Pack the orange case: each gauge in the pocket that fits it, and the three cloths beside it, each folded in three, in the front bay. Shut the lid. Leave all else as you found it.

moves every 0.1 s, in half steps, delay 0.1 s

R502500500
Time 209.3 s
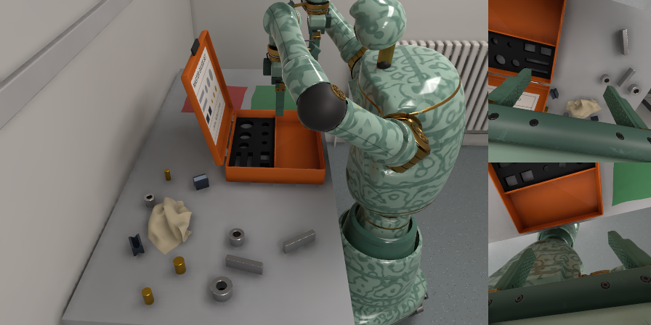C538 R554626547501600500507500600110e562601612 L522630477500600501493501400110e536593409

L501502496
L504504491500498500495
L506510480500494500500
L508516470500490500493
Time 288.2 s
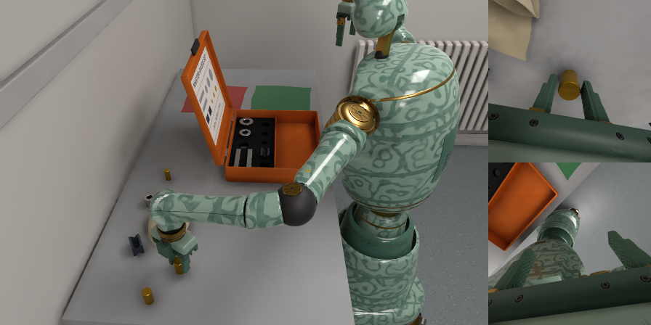C538 R586626575501600500555500583110e625601628 L454709404500600500582500443028e524643394

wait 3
L502494500
L502486502
L502474502
L503464504
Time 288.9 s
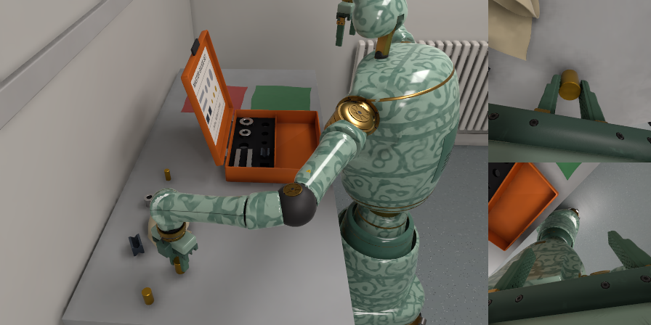C538 R586626575501600500555500583110e625601628 L454708404500600500582500443028e525643394

L505452505e506508499
L506442507e505506497
L508434511
L511430516
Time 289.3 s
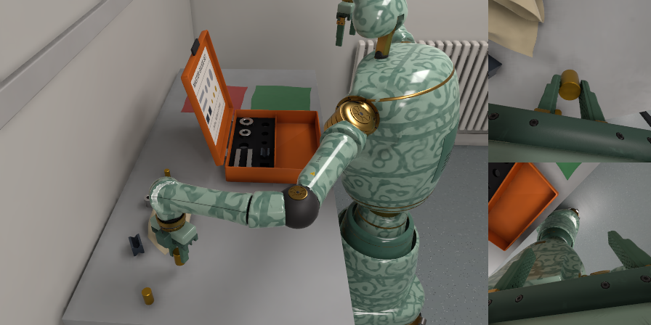C538 R586626575501600500555500583110e625601628 L455699405500600500582500443028e526644393

L518436527
L524448540500502500500
L532464557500504500500
L539480570500506498500
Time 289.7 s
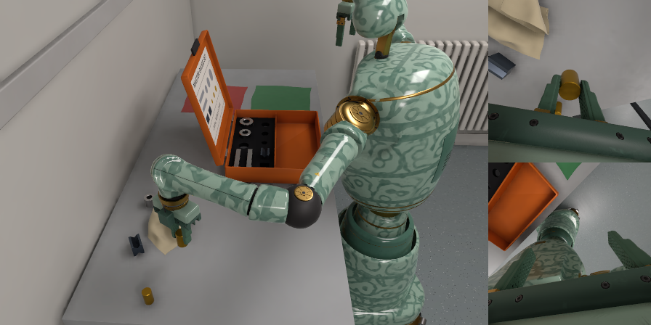C538 R586626575501600500555500583110e625601628 L458686410499600500582500443028e527643392

L542490577500506498500
L545496581502506500500e502508502
L548498584502506500500e496508503
L548498584502506500500
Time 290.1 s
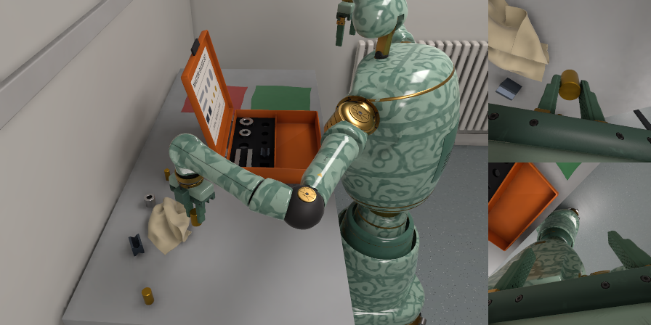C538 R586626575501600500555500583110e625601628 L466684425500600499580500440028e528643391

L548498584502506500500
L548498584502506500500
L548498584502506498500
L548498584502506498500
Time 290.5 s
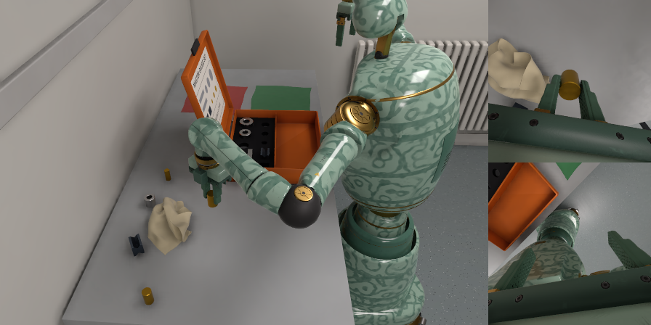C538 R586626575501600500555500583110e625601628 L476684443499600500577500436028e526643393

L546500585500506500500
L548500584500506500500
L548498584502506500500
L545498583
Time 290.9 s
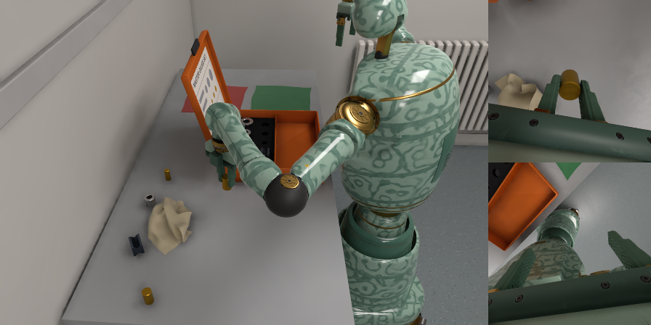C538 R586626575501600500555500583110e625601628 L485684460499600499574500433028e519638397

L544498585502506500500e448462547
Re502500502 L540498586502508498500e446456558
L536498589502508498500e445456568
L532500589502506500500e446464576
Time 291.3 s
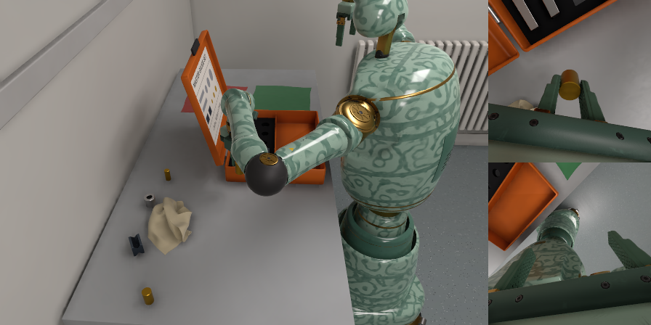C538 R586626575501600500555500583110e626601628 L494684478500600499571500430028e509631407

L529500592502506500500e447466582
L525498593502508500500
L523498593502508500500
L523500593502508500500
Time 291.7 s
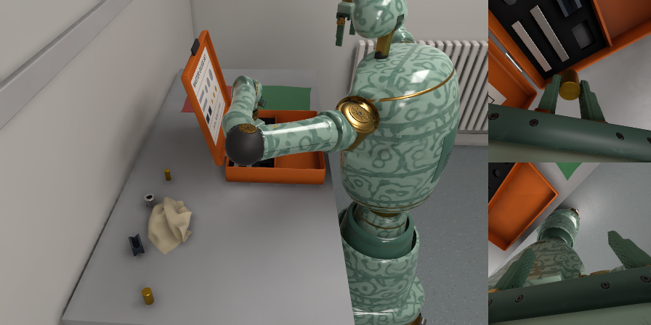C538 R586626575501600500555500583110e625601628 L500684496500600499568500426028e498624425

L523500593502508500500
L523500593502508500500
L523500593502508500500
L523500593502508500500
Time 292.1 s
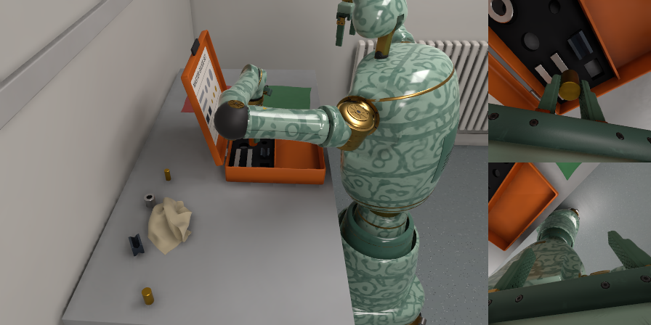C538 R586626576501600500555500583110e625601628 L505684516500600499563500423028e491621446

L523498593502508500500
L523500593502508500500
L521500594502508500500
L521500594502508502500
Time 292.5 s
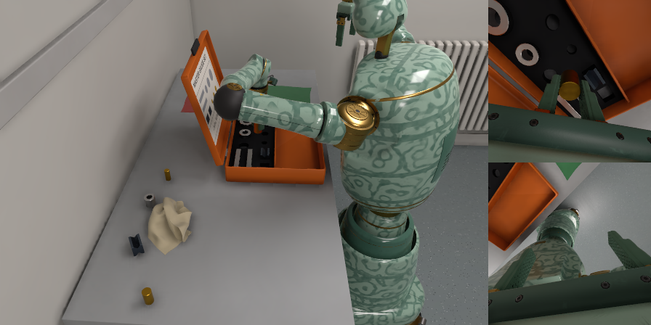C538 R586626576501600500555500583110e625601628 L509685535500600499559499419028e490620466

L523498593502508502500
L523498593502508500500
L522502589502508500500
L521508582502506502500
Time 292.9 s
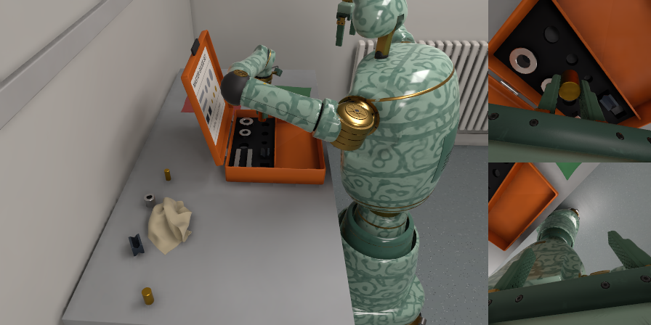C538 R586626576501600500555500583110e625601628 L513685554500600500554499416028e495621485

L516520560502504502500
L510532539500504500500
L504540520
L502542508
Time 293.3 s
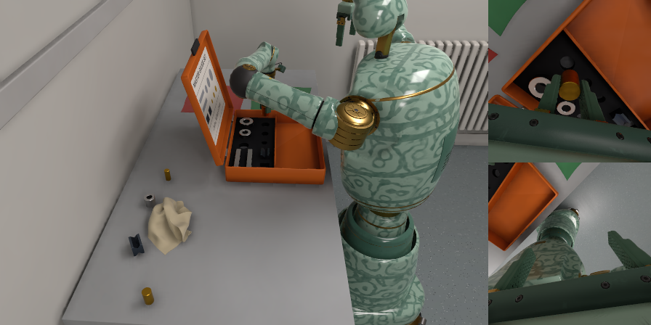C538 R586626576501600500555500583110e625601628 L517689567500600499551499414028e500624498

L502538502
L502532500
L500522500
L500514498
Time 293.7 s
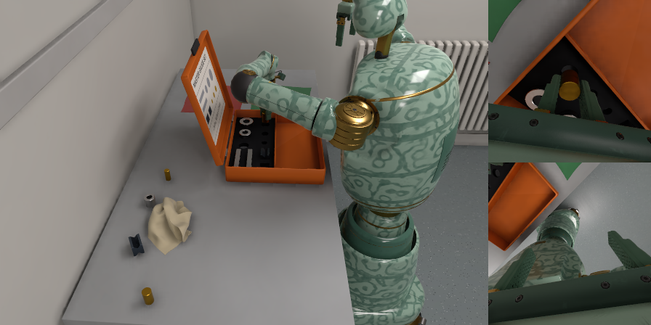C538 R586626576501600500555500583110e625601628 L517698568500600499551499414028e500629500

hold
hold
L502498500
hold
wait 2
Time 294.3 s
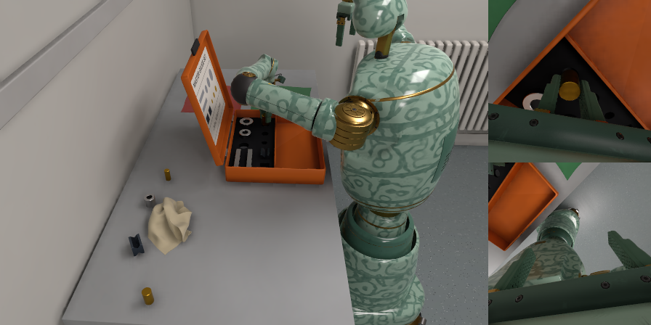C538 R586626576501600499555500583110e625601628 L517700568500600500551500414028e500630500

L500498500
hold
L500500500
hold
L502504500
L502506500
L502508498
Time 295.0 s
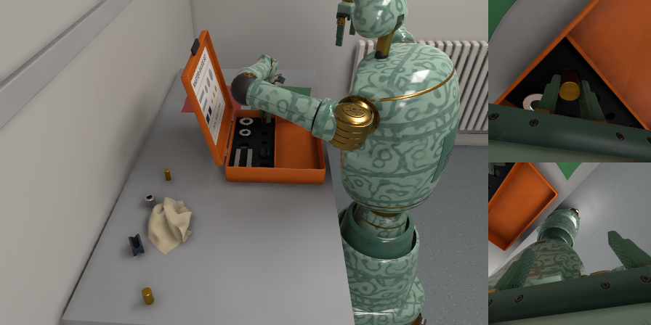C538 R586626576501600499555500583110e625601628 L517701568500600500551500414028e500631500

L500508498
L500508498
L500508500
L502508500
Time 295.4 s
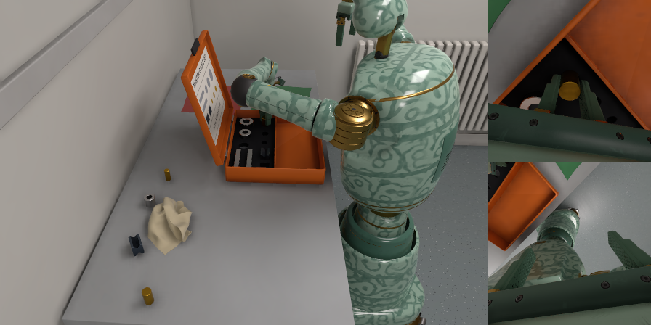C538 R586626576501600499555500583110e625601628 L517703568500600499551499414028e500632500

L502506500
L502502500
hold
hold
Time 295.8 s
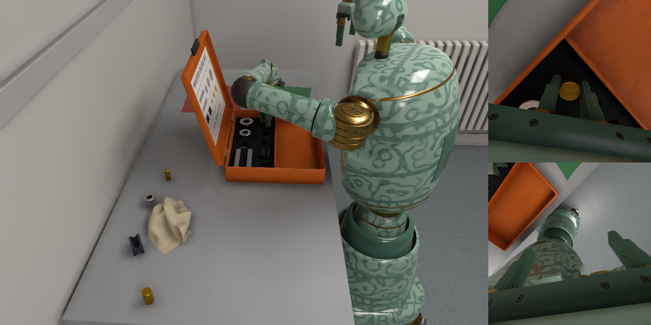C538 R586626576501600499555500583110e625601628 L517705568500600499551499414028e500633500

L500500500502500500510
L500500500502500500508
hold
hold
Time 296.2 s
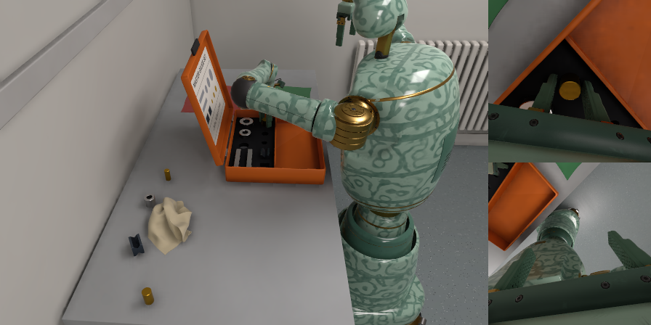C538 R586626576501600499555500583110e625601628 L517705568500600500551500414036e500633500

hold
L502498498
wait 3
L500492500
L500484500
L500470500
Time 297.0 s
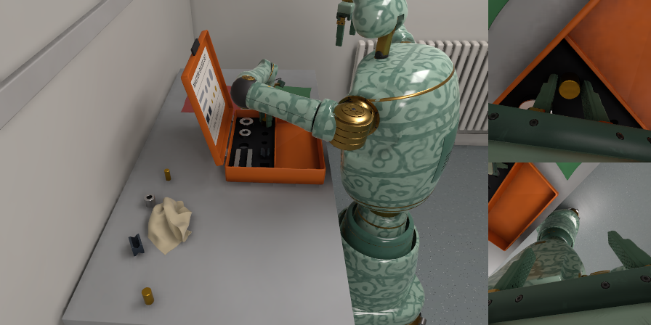C538 R586626576501600499555500583110e625601628 L517704568500600500551500414036e499633500

L502458498
L499444496
L498440488
L494444471498498500500
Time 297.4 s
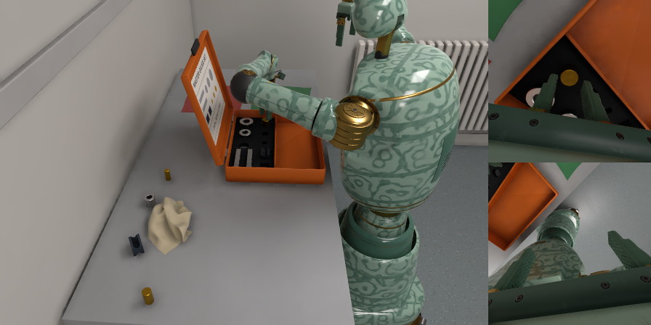C538 R586626576501600499555500583110e625601628 L516695568500600501551500414036e499628499

L490456451498496500500
L483474428500494500500
L480488412500492500503
L479494404500490500500
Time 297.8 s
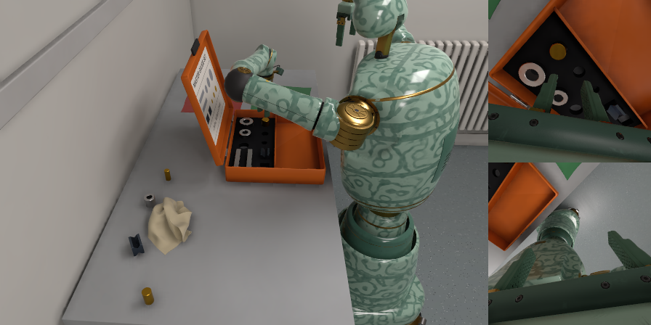C538 R586626576501600499555500583110e626601628 L514687556500600501554501416036e496622489

L480496404498492500500
L480496404498492498500
L479496404498492498504
L479496404498492500500
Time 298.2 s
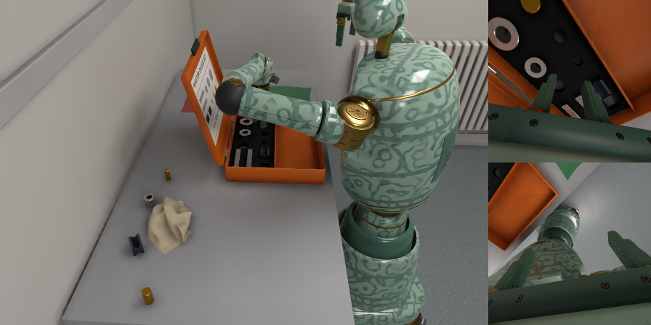C538 R586626576501600499555500583110e626601628 L509686536500600501559501419040e491620470

L479496404498492500500
L479496404498492500500
L478498402498492498500
L478496402498492498500
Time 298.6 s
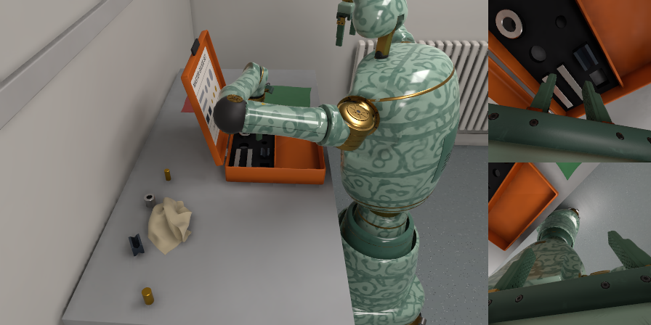C538 R586626576501600499555500583110e626601628 L505685517500600501563501422040e491621449

L479496404500492500503
L479496404498492500500
L479496404498492500500
L477496405498490500500
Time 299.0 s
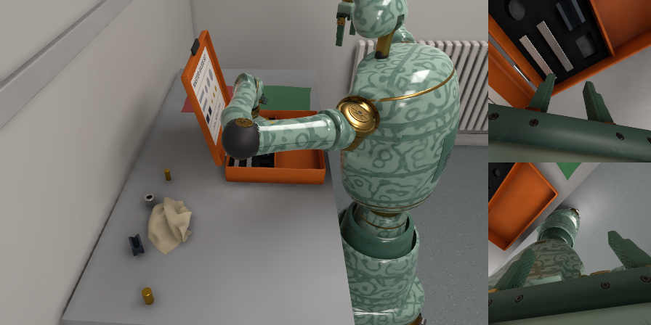C538 R586626575501600499555500583110e626601628 L500685497500600501567500426043e497624427

L475496405498492500500
L469498406496492501500
L463498410496494501503
L457498411496494501500
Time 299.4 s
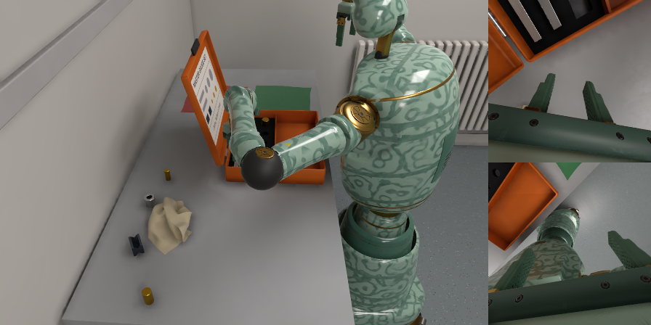C538 R586626575501600499555500583110e626601628 L494684477500600500572501430044e508630408

L454498413495494503500
L452498414495494503500
L450496414495494503500
L450496412495494503500
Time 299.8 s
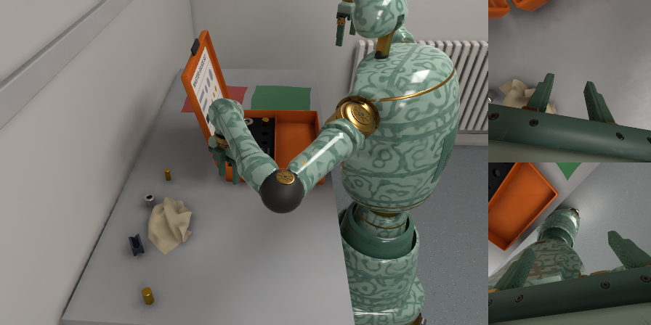C538 R586626576501600499555500583110e626601628 L484683460499600499574500433046e518638398

L450498412495494503500
L450498412495494503500
L450498412495494503500e519516492
L450498412495496503500e513514493
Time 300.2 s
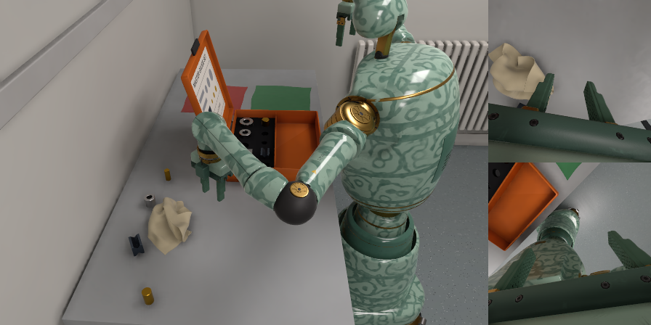C538 R586626575501600499555500583110e626601628 L474683442497600496577500436046e524642394

L450498414496494503500
L450496412496494503500
L450496412495494503500
L450498412495494503500
